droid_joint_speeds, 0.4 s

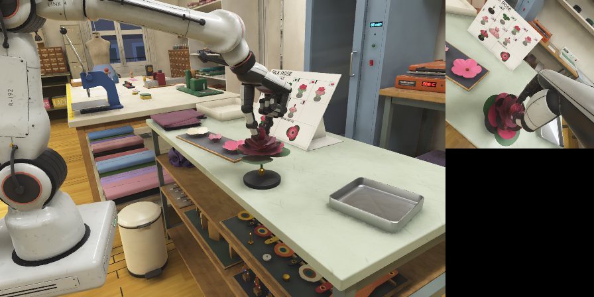R joints 0 2 103 8 49 -49, 632 71 163, 0 -1 -100, 91 41 -1, 10, tips 21 42 176, 23 85 179, 10 63 89, -14 60 80, -31 59 73. Torso joints 405. Base. Camera 364 -680 398, 19 92 -34, 97 -22 -6

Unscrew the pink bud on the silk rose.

[0.19, 0.34, -0.42, 0.27, 0.90, -1.72, 1.00, 0.000, 0.000, 0.000, 0.000, 0.000, 0.000, 0.000, 0.000, 0.000, 0.001, 0.004, -0.002, 0.000, 0.000, 0.000, 0.000, 0.000, 0.000, 0.000]
